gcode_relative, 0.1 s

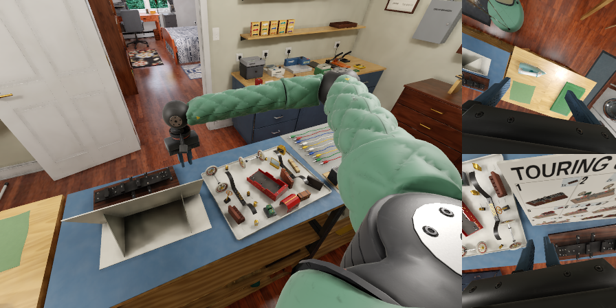R 690 -215 250, 0 0 -100, 7 100 0, 20. L 470 650 656, 0 0 -100, 0 100 0, 110. Base. Head -34 41. Camera 130 -44 789, 62 -42 -66, -56 -83 0

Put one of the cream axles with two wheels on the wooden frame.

T1 G91 G1 X3.8 Y-21.2 Z-20.3
